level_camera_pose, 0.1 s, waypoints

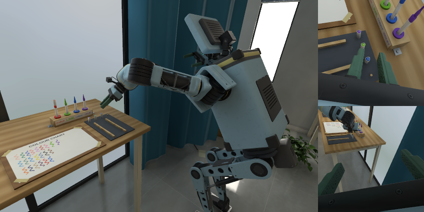R 223 172 1236, -91 24 -33, -40 -36 84, 110. L -294 393 884, -67 69 -26, -37 -1 93, 26. Base. Camera 472, 2 40 92, 100 -6 0
R556543559409524467460464584110 L427598471433569474463499593026 B500500500

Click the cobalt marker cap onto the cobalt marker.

L431606473435569470458500591026
